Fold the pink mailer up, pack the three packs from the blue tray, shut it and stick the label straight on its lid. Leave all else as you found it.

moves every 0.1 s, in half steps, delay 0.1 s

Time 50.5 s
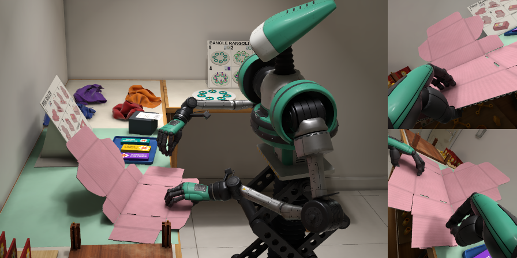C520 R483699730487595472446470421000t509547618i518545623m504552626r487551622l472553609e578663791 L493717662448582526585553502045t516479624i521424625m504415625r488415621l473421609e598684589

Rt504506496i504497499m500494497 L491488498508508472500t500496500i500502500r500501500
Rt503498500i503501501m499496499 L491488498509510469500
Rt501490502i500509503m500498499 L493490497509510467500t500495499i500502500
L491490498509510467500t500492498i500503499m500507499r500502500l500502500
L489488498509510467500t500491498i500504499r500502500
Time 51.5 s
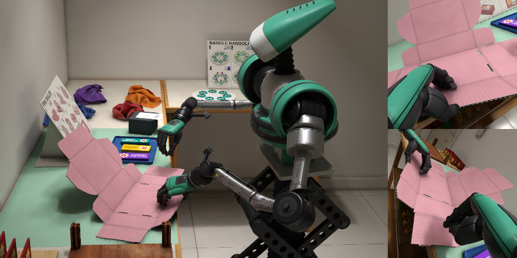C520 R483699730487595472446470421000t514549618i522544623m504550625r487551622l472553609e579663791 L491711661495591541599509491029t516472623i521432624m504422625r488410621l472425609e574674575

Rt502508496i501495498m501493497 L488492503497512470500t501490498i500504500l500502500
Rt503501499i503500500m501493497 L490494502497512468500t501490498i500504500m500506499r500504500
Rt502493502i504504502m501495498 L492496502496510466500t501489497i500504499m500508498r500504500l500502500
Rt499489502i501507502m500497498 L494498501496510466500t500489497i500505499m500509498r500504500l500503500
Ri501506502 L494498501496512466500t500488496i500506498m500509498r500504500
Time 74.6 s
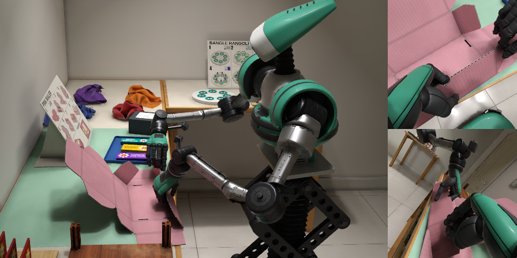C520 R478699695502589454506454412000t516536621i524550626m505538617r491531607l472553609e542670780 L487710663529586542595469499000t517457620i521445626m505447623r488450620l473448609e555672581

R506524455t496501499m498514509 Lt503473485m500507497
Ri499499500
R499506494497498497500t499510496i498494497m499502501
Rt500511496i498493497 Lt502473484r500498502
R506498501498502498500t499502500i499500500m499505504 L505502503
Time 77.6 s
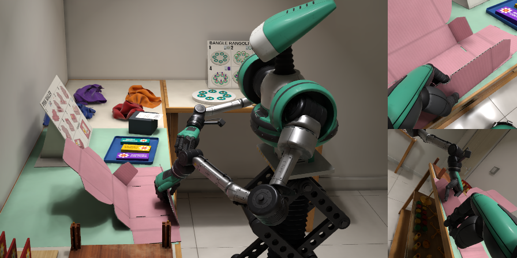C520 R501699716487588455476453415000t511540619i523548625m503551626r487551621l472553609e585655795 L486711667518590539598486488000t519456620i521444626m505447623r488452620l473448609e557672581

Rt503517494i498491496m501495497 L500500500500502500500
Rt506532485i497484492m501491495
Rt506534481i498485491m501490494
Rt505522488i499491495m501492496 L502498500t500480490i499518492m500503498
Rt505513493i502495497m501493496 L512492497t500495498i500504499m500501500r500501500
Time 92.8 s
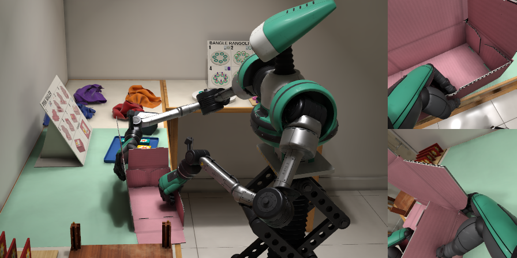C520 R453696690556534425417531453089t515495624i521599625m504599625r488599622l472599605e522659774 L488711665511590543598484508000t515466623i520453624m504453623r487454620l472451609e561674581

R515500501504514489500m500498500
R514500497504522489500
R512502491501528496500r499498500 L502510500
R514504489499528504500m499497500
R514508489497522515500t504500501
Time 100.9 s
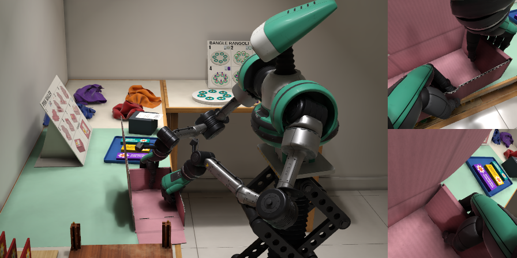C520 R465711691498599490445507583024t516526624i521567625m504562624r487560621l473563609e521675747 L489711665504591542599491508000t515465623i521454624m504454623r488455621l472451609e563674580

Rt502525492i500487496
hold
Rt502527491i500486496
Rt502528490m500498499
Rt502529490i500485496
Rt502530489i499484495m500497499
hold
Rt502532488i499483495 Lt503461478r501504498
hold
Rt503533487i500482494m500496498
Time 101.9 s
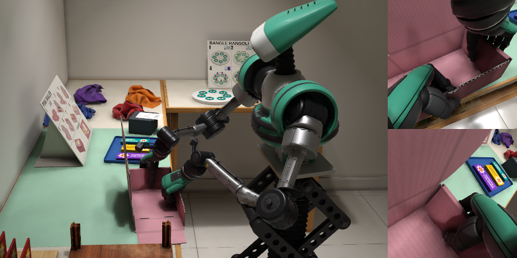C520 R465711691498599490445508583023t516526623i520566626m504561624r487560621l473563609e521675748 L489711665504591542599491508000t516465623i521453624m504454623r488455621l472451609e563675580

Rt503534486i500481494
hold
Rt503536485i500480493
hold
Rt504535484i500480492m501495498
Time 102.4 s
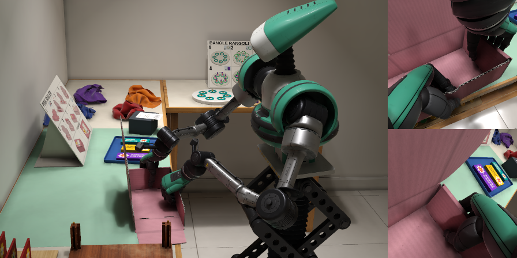C520 R465712691498599490445507583018t515530622i520565625m504560623r487560621l473563609e521675748 L489711665504591542599491508000t516465623i521453624m504454623r488455621l472451609e563675580

R494510508i500479492
Rt507535483i500475491m500491497r500496500l500495500
Rt505527487i500476491m500492497
Rt505528486i500476491r500496500
Rt503524489i499480493m500494498l500498500
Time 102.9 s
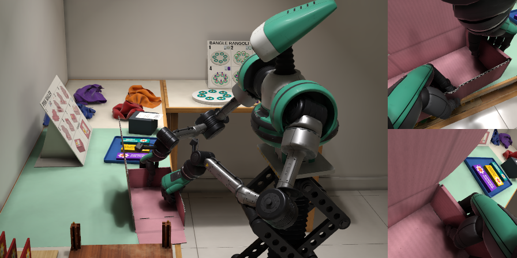C520 R464712692498600491445506583004t516539621i520561625m504555622r487557622l473558609e521675748 L489711665504591542599491508000t516465623i521453624m504454623r488455621l472451609e563675580

Rt501510496i500493497m500498499r500501500l500501500
Rt500500499i501501500m500501500r500503500l500502500
Rt500499500i501502500m500502500r500504500l500504500
Rt500499499i500502500m500503500r500503500l500504500
Rt500499500i500503500m500503500r500503500l500504500
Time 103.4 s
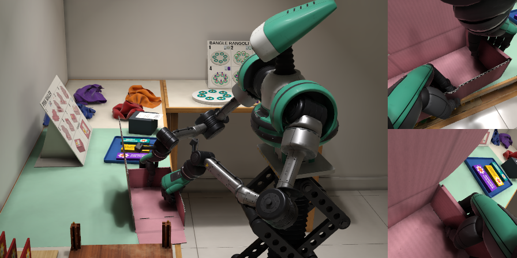C520 R464712692498600491445506583008t515536621i520563625m504557622r487559622l472560609e521675748 L489711665505591542599491508000t516466623i521454624m504454623r488455621l472451609e563675580

Rt500499500i500503500m500503500r500503500l500503500
Rt500499500
Ri500499500
Rt500500499
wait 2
R500496500t500493501i500505500m500507501r500507500l500507500
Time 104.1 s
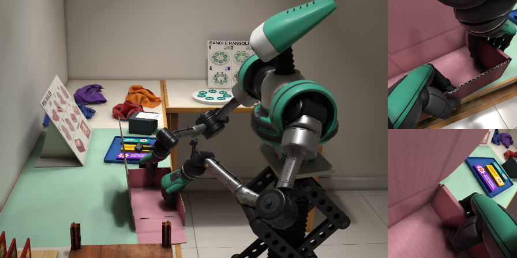C520 R464713692498600491445507583013t516534620i520564625m504560622r487563622l472564609e521675748 L489711665505591542599491508000t516465623i521453624m504454623r488455621l472451609e563675580

R500494500t499491503i501506500m500509502r500509500l500510500
R498494500t499491503i501506500m500509502
Rt500494503
Ri500502501m500503501
Rt500498501
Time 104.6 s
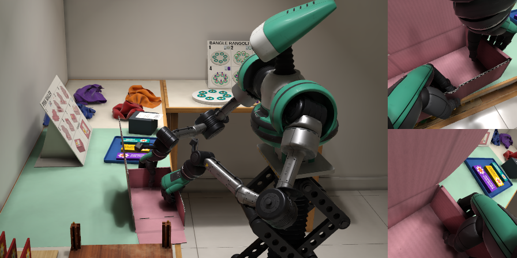C520 R464712692498600491445507583032t515523624i521571625m504570625r487571622l472574609e521674748 L489711665505591542599491508000t516465623i521453624m504454623r488455621l472451609e563675580

hold
R498482498498498498500t500503500i500496500m500496500r500496500l500496500e482480512
R498448498495496497500t501508499i500495499m500498500e449436536
R496426501490490494500t500502500i500497500r500498500l500499500e443418548
R495424505485484487500t500505499i500496499m500499500r500499500l500499500e465438543
R493438514477476481500t501513497i500492498m500496499e493464543
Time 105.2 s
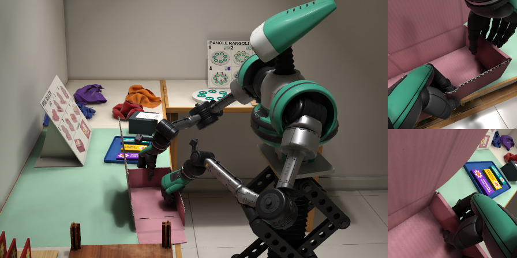C520 R463703691499599487442510581025t516528624i521567625m504569625r487568622l472570609e514665753 L489711665505591542599491508000t516466623i521454624m504454623r488455621l472451609e563675580

R489454531475474479500t500502500i500498500m500499500
R489470533478480485500t500495501i500503501
R494486520t499491502i500505501
hold
hold
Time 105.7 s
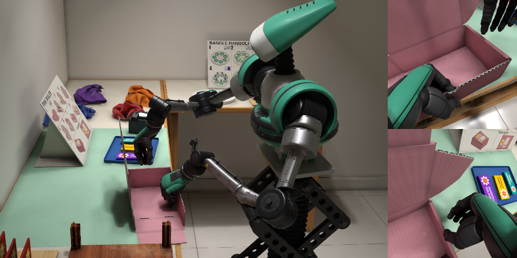C520 R462693696516595473433531567024t515528624i521567625m504567625r487568622l472570609e514659763 L489711665505591542599491508000t516465623i521453624m504454623r488455621l472451609e563674580

R498502500500500500500
hold
R498508502
R500518500
R500526500
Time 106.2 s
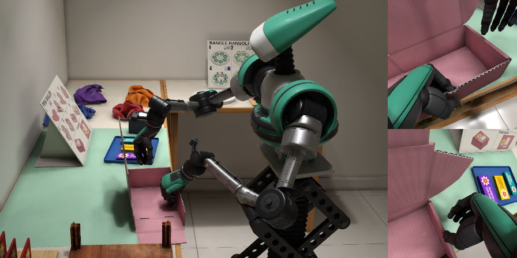C520 R462693696516595473433531567026t515526624i521567625m504567625r487568622l472570609e514659764 L489711665505591542599491508000t516465623i521453624m504454623r488455621l472451609e563674580

R500524500
R498518500
R500522500
R500524500t500502500
Rt501503500
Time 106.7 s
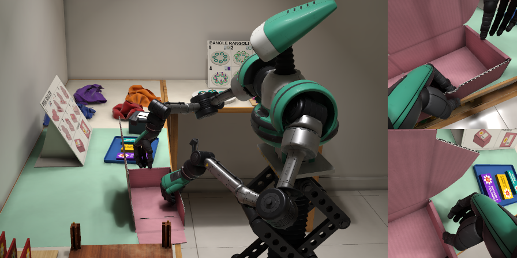C520 R462696696516595472433531567029t514523624i521567625m504567625r487568622l472570609e515660764 L489711665504591542599491508000t516465623i521453624m504454623r488455621l472451609e563674580

Rt501504500
Rt501505500
Rt501506499
R504522499t501507499
R504524499t502507499
R504528499t502508499
hold
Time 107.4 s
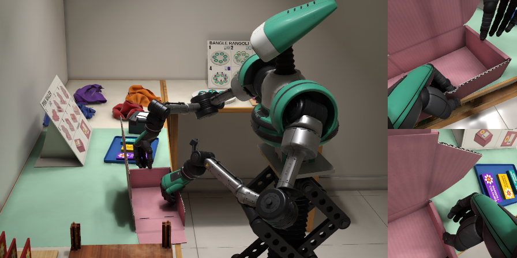C520 R462697696516594471433532567029t514523624i521567625m504567625r487568622l472570609e515660764 L489711665504591542599491508000t516465623i521453624m504454623r488455621l472451609e563675580

Rt502509499
hold
Rt502510499
Rt502511499
R504520499507502503500t502509500i500502500m500502500r500502500l500502500
R504502499508504508500
R503490493509508512500t502509499
R496484482507510515500t502507499
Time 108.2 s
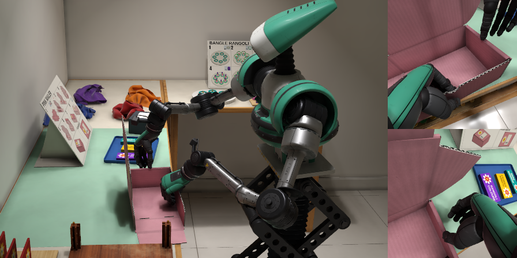C520 R462696696514595473433529568027t515527625i521569625m504569625r487569622l472572609e515660764 L489711665505591542599491508000t516465623i521453624m504454623r488455621l472451609e563675580

R493490479507510515500t501502499
R496510482507510515500t499495500
R500530490506510515500t499493500 L500508500
R502540498505510513500 L500502500
R502532508505508511500t499497500 L498498502500502498500
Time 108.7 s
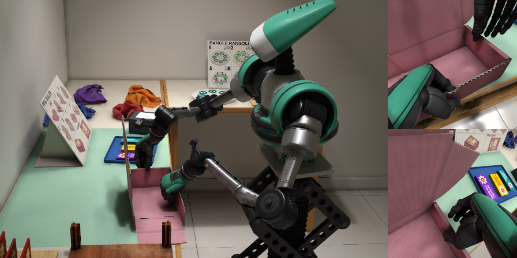C520 R461698693499597477437517575028t516527624i521569625m504569625r487570622l472572609e514662760 L489711665505591542599491508000t516465623i521453624m504454623r488455621l472451609e563675580

R501518522501508506500e510498518 L496498509500504498500
R501504533500508502500 L493498516500506500500
R501500533500508500500 L494500518500508500500
R502500528500508500500 L493500516500508500500
R501502524500508500500t500501500 L493500516500508500500
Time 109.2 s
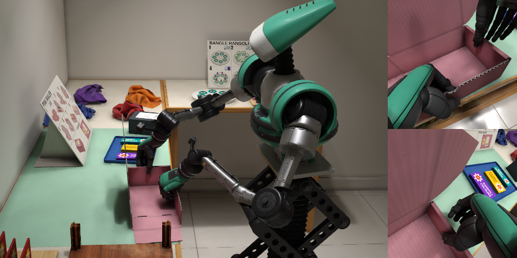C520 R461701699493597478442514580032t515523624i521569625m504569625r487570622l472572609e517663764 L487711669507591541600491502000t516465623i522453625m504454623r488455621l472451609e560675582

R501500524500508500500 L491500516500508500500
R501500524500508500500t499503500 L491500516500508500500t504461478m501514490
R501500520500508500500t499503500 L495500513500506498500
Rt499503500 L499500506500504498500
L500500502
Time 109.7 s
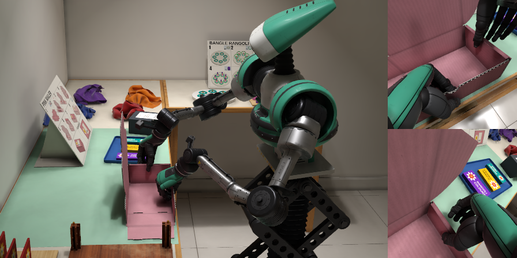C520 R461701704492597478447514584032t515522625i521569625m504569625r487570622l472572609e519662767 L486711672510591541599490497000t516465623i522453625m505454623r488455621l472451609e558675584

Rt499504499
Rt499505499
R500498502 Lt502468485i498513494m501511493
R500478502 L502502500499500504500t500489496i499504498m500504497r500501499
R500454502 L504504499498500511500t500501500i501500500m500499500r500499500l500499500
R500440500t500505499 L505504497499498513500t500501500i501499501r500499500l500498500
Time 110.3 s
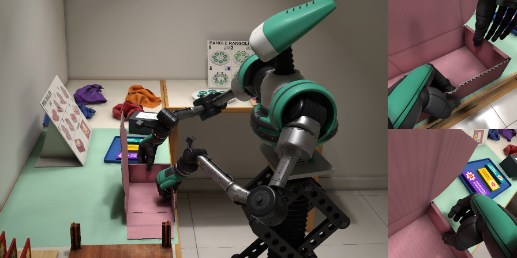C520 R461699704492597479447514584031t515524625i521569625m504569625r487570622l472572609e518662767 L486711672508591541600493496000t516466623i521452625m504453623r488454621l472451609e558675584

R502442500 L505504497501498512500t500501500i500498501m501498500r500498500l500497500
R502462502t500499500 L508504498500500510500t500502500m500498500r500497500l500497500
R503484503t500497500 L506504501498500511500t500505500i500493500m500492500r500492500l499493500
R504496507t500497501 L506504501499500513500t499510501i501481499m500486501r500482501l500484500
R504498509 L508496500499500513500i501478498m500483501r499481501l500486500
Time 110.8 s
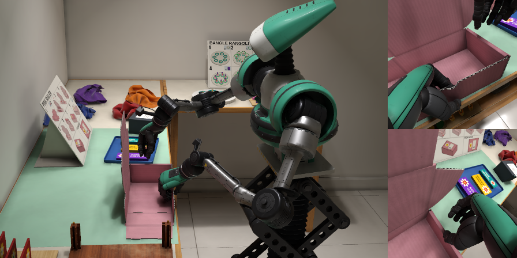C520 R461689704492597479447514584028t515526624i521569625m504569625r487570622l472572609e516660767 L487711672500592540600502497005t516469623i521449626m505449623r488451620l472446609e561676583

R504498509 L518464496t499504501i500487500m500488502r500479501
R506498507e500492510 L525426494t500499500i499497500r500488500l500495500
R506496507 L522402491500500502500t500497500i499503501r500498500e483478479
R506496507 L518402488502502502500r499504500e481472478
R504498507 L509422461504510507500
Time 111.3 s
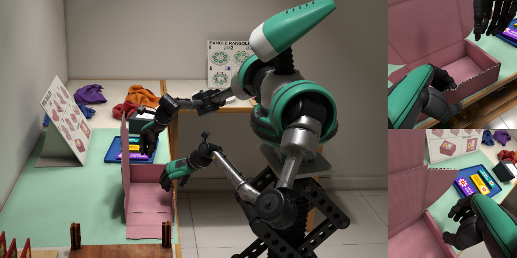C520 R462688706492597479447514584030t515525625i521569625m504569625r487570622l472572609e517658769 L491700671494592539600508497028t515475624i521432625m505433625r488428621l472431610e563674580

R507498503500496500500 L505446431505518513500
R522498479496476501500 L501472405506522517500
R536498451490452502500 L499488396506522517500
R545500438484440504500 L498496392506522517500
R545500438484438504500 L497498396506522517500
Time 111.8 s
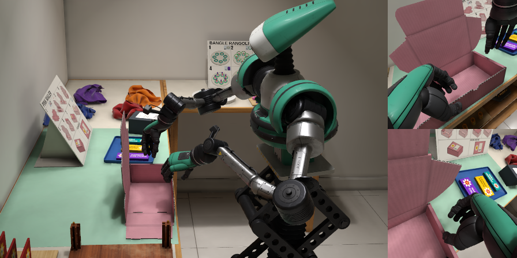C520 R467688703495597475434516574030t515525625i521569625m504569625r487570622l472572609e519658772 L493687654489590543597519484027t515474624i521433625m505433625r487432621l472430610e573658562

R541500447486444503500 L486502411506520517500
R534500453488452503500 L477510427507516515500
R530500460488456501500 L470516439507514513500
R528500463488458501500 L463520447505514511500
R527500465488460503500e510490518 L456522453503514512500
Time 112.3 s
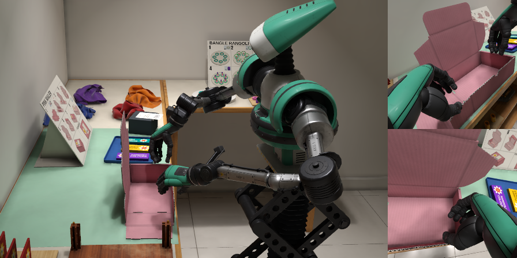C520 R477688690508593465408521534030t515525625i521569625m504569625r487570622l472572609e524658777 L490689633485586549589533470026t515474624i521433625m505433625r487432621l472430610e584638552

R527502465490460502500e509490514 L454526459503514512500e491550514
R530502460488454503500 L446534453505516513500e494582528
R534500453486446503500 L440538446506518515500
R527502465488460503500 L456526459505514513500
L479510482
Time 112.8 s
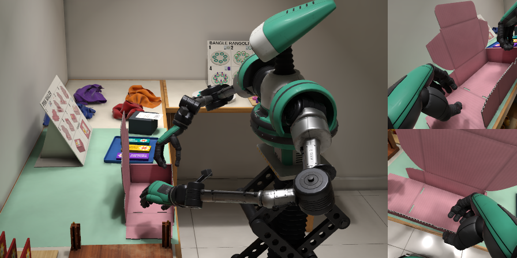C520 R486688680521590462402521494030t515525625i521569625m504569625r487570622l472572609e526656781 L477696620483582554580543460026t515474624i521433625m505433625r487432621l472430610e581651557

hold
hold
hold
hold
R500536498500504500500t500503500i500498500m500498500r500498500l500498500 L476506495502504502500t500499500i500502500m499503500r500501500l500503500
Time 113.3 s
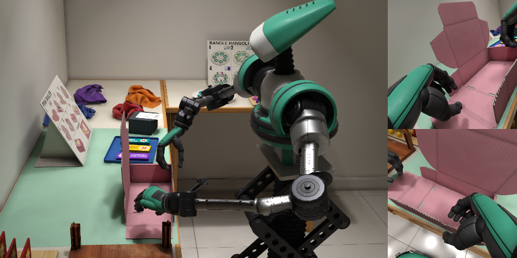C520 R488688678524589461403520486030t515525625i521569625m504569625r487570622l472572609e526656781 L475697618482581555578546458026t515474624i521433625m505433625r487432621l472430610e580654559

R502572498500506498500t500506500i500496500m500495500r500495500l500495500 L453512492507510505500t500496500i500505500m499505500r500504500l500505500
R502590498t500506500i500496500 L437514492510512506500m500505500l500506500
R498580498501500496500t500506500i500496500m500495500r500495500l500495500 L437516492510512506500t500496500i500505500m500506500r500504500l500506500
R496562501501498496500t500505500i500496500m500495500r500495500l500494500 L439516492509512504500t500496500i500505500m500506500r500504500l500506500
R496544501501498494500t500505500i500496500m500495500r500495500l500494500 L440516491509512504500i500505500m500506500r500504500l500506500
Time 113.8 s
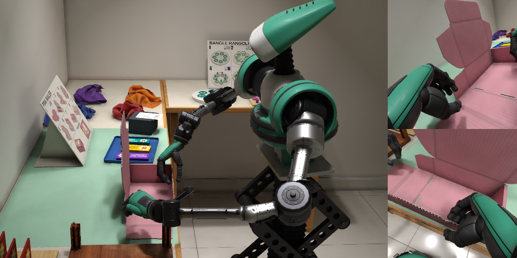C520 R487704678525589461403522488019t515531625i521565625m504564625r487564622l472567609e530661780 L464700615483578561573551455017t515470624i521438625m504438626r487436621l472437610e570663566

R496526501499498494500t500505500i500495500m500495500r500495500l500494500 L440514491507510505500t500496500i500505500m500506500r500504500l500506500
R496512499498496492500t500505500i500495500m500495500r500495500l500494500 L441514493507510505500t500496500i500505500m500506500r500504500l500506500
R496504499500496492500t500505500i500495500m500495500r500495500l501494500 L444512507507510505500t500496500i500505500m500505500r500504500l500505500
R496502501501498494500t500506500i500495500m501500500r500495500l501494500 L454508523507510505500t500496500i500506499r500504500
R498502500499498496500t500501500i500495500m500501500r500494500 L473504541503506503500t499496500i500504499r500504500
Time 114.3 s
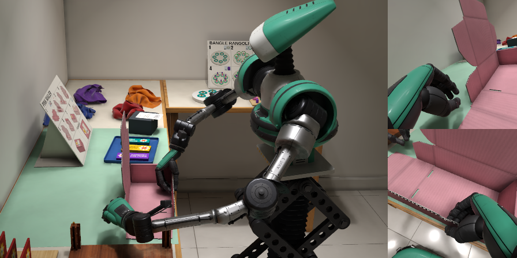C520 R487710678532587462405528485004t515538625i521558625m504557625r487557622l472557610e530662779 L449703614487572568566558452003t515465624i521446626m504448626r487442621l472446610e549666580

R500504500t500500499r500500499 L489500552t499496500i500502500r500504500e489502515
R502508500t501514495i500495498m500496499r501497499 L497498556t500496500r500504500e505508503
R502512500t503526489i499490495m500492497r501496498 L498496552
R502512500t504533484i499485493m501491496 L500498535t501492497i500505498m500503498
L499498515t502482493i499511496m501505497
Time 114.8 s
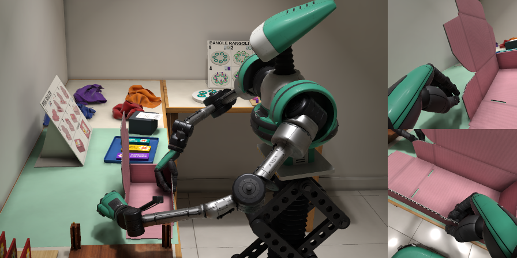C520 R486711678533586461405529484000t515541624i521554625m504555625r487554622l473553609e530663779 L445703627487571570563560451000t515460625i521448626m504449626r487449621l472447610e544667585

Lt502480491i499512495m501506497
Rm500493497 Lt501490496i499507497m500502499
Lt501499500i499503499m499500500
Lt501500500i499502499
Lt500499499
Lm501500500
L498502498
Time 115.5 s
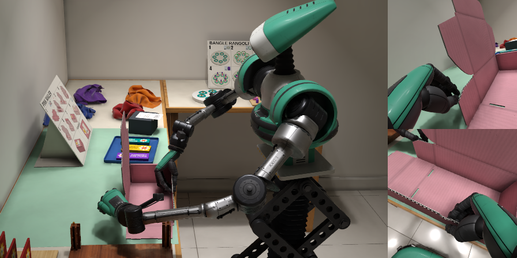C520 R486711678532587462405528484000t515541624i522554625m504555625r487554621l473553609e530663779 L445703628487571570564560451000t515458623i522449626m504451625r487449621l472447610e544667585

hold
hold
hold
L501500496479504490500
L506502492461506482500
L530498489468498479500
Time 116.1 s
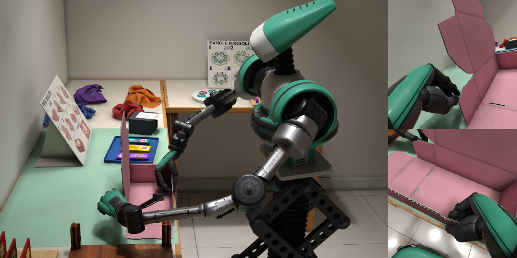C520 R486711678532587462405528484000t515541624i522554625m504555625r487554621l473553609e530663779 L445704627490574567564556448000t514459623i522449625m505451625r487449621l472447610e544666584

L558498493489486478500
L572494508500476475500e576492429
Rt503530485 L569492525506470472500e568482437
L557494542507462468500t501492498i499506498m500502499e551470447
L544496549506456466500t503481493i498512495m500505498
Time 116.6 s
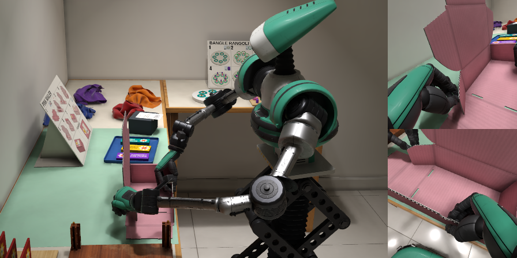C520 R486711678532587462405528484000t515541624i522554625m504555625r487554621l473553609e530663779 L458703628499582557581534452000t514459623i522449625m505450625r487449621l472447610e557661570

L530498551512454471500t504472486i498517492m500507496
L521500545517456478500
L513502540521456485500e518508496
L509502539524458490500e529540512
L506504544527458494500t504480489i499515493m501506497e547580536
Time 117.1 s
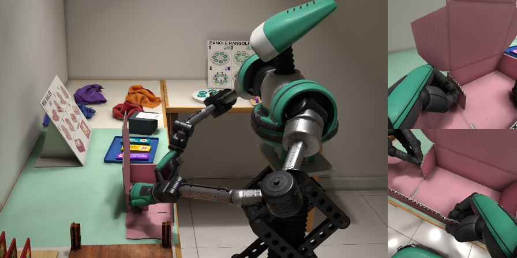C520 R486711678532587462405528484000t515541624i522554625m504555625r487554621l473553609e530663779 L465703641491574567598518494000t513454622i520449625m504451624r487449621l472447610e565658564

L499504548525452492500t503488494i500510496m501503498
L488504546520442487500t502497498i501505498m500501500
L478504538516436482500t501503501i501501500m500499501
L470506531516436480500t500502500
L463508527517440484500t500501500e516570640
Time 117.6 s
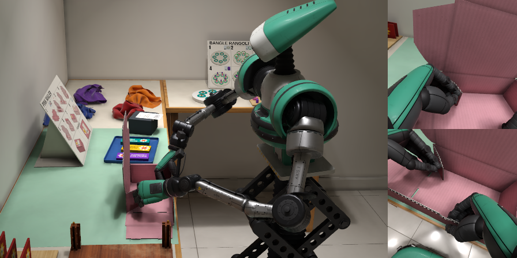C520 R486711678532587462405528484000t515541624i522554625m504555625r487554621l473553609e530663779 L463702652468563571594509534000t514457622i522449625m504450625r487449621l472447610e575681583

L462508521515448486500
L474506512510466491500
L490500502m500501500
L517470492498498498500
L538438485494506501500m500501499
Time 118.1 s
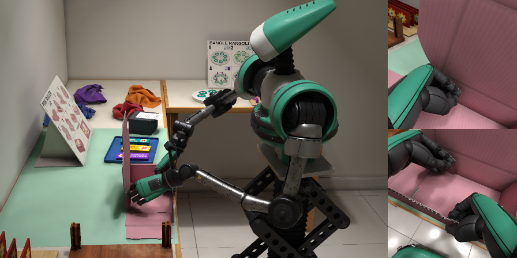C520 R486711678532587462405528484000t515541624i522554625m504555625r487554621l473553609e530663779 L456702656450559563576496564000t514459623i522450625m504450625r487449621l472447610e575691607

L552438478486522511500i499501500
L555460471476540522500t501498500
L557480464471550527500e528440362
L559490462471554527500
L561496461471554527500
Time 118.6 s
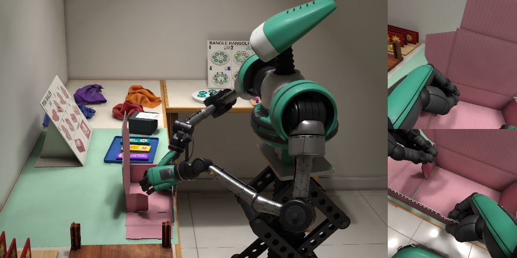C520 R486711678532587462405528484000t515541624i522554625m504555625r487554621l473553609e530663779 L470690651458564565590518540000t514459623i522450626m504450625r487449621l472447610e584680581

L560496459471554527500
L560498459469554528500
L557496460471550527500
L541498466478538519500
L525498476486526511500
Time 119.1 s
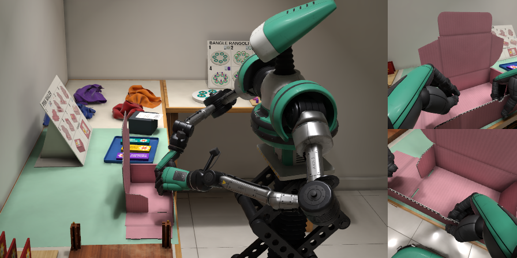C520 R486711678532587462405528484000t515541624i522554625m504555625r487554621l473553609e530663779 L485690643470572563591541495000t514459623i522450626m504450625r487449621l472447610e587656559

L517500484490518509500
L516500488492516508500
L518498488492516508500
L515498486492516508500
L515498486492516508500t501498499i500502499
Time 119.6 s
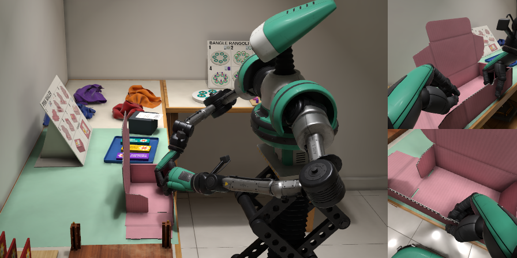C520 R486711678532587462405528484000t515541624i522554625m504555625r487554621l473553609e530663779 L491689639475576560584548475000t514459623i522450626m504450625r487449621l472447610e585640553

L517500486492516508500
L519500485490518509500
L522502487490518509500
Rt503529486i498485493m500492496r501496498 L520500487490518509500i500499500
L520502487489518507500
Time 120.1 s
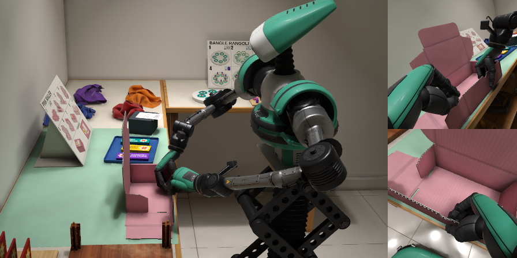C520 R486711678532587462405528484000t515541624i522554625m504555625r487554621l473553609e530663779 L496689635477579557576551460000t514460623i522452625m504450625r487449621l472447610e583628550

L523508484486524511500
L532524476480538519500
L534542470473548525500
L528556469469552526500t501497499
L519552477474544522500
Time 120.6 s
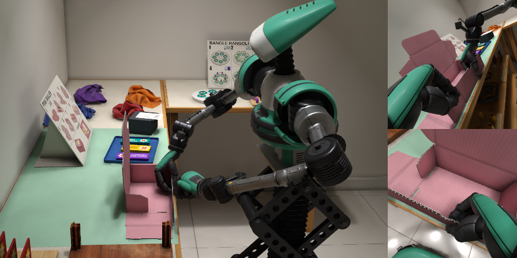C520 R486711678532586461405528484000t515541624i520554625m504555625r488554621l473553609e530663779 L504693630480585549555551434000t514460623i521452625m504450625r487449621l472447610e586625550

Ri500486494r500497499 L508530488
L502510498497508503500i500498500
Lt501498499
hold
L496500501
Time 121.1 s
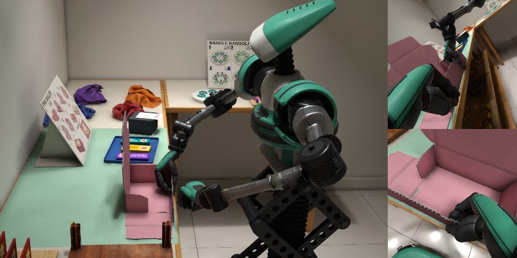C520 R486711678532586461405528484000t515541624i521554625m504555625r488554621l473553609e530663779 L507700627481588543536547419000t513460623i521452625m504450625r487449621l472447610e582626550

L476504512500502500500
L450508522500504500500
L428508519500510500500
L419504506500518500500
L420502510500522500500
